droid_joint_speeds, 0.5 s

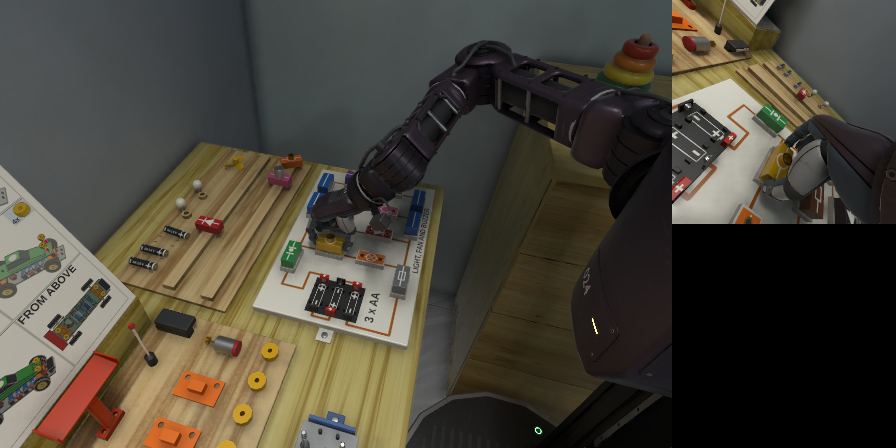R joints 83 54 -99 127 40 -72 83, 466 -141 40, 1 2 -100, 100 1 1, 28, tips 13 11 104, 13 64 106, 5 38 53, -9 35 47, -18 35 43. Torso joints 566. Base. Camera 324 335 568, 19 -69 -70, -96 -28 2

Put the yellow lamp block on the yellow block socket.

[-0.01, 0.00, 0.00, 0.00, -0.01, 0.00, 0.00, 0.67, -0.001, -0.026, 0.002, -0.003, 0.028, 0.004, 0.000, 0.000, 0.000, 0.000, -0.002, 0.001, 0.000, 0.000, 0.000, 0.000, 0.000, 0.000, 0.000]
